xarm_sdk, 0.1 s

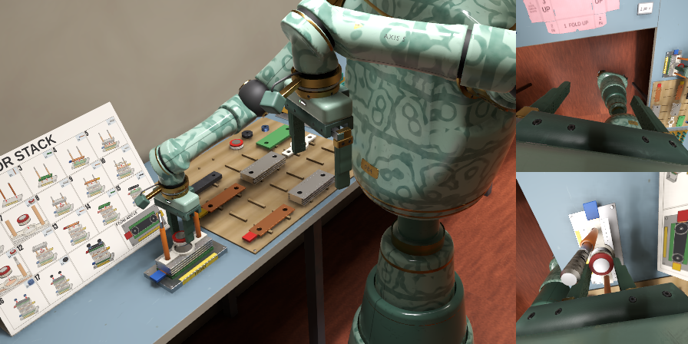R 499 -259 88, 0 0 -100, 35 -94 0, 40. L 427 255 527, 0 0 -100, 0 -100 0, 110. Base. Camera 880 987 1068, -36 -76 -54, -88 47 -8
right.set_servo_cartesian([499.5, -259.3, 88.0, 179.9, -0.2, 20.6])
right.set_gripper_position(312)
left.set_servo_cartesian([427.0, 254.6, 526.6, 179.9, 0.2, 0.1])
left.set_gripper_position(850)
base.move(0.0, 0.0, 0.0)

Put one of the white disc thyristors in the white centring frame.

right.set_servo_cartesian([498.9, -258.9, 82.5, 179.9, -0.2, 20.6])
right.set_gripper_position(235)
left.set_servo_cartesian([426.9, 254.6, 526.6, 179.9, 0.2, 0.1])
base.move(0.2, 0.1, 0.0)
